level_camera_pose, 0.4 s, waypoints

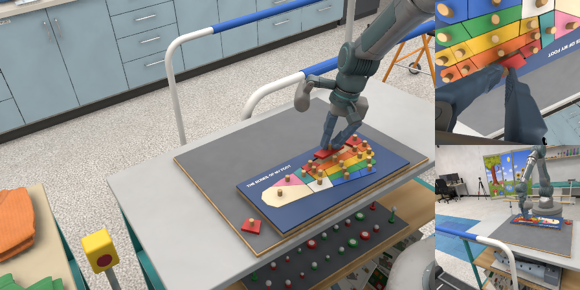R 229 642 861, -22 97 4, -96 -23 16, 11. Base. Camera 1508, -6 58 81, 99 11 0
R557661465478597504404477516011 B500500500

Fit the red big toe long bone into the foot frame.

R557662465477597504404476516008
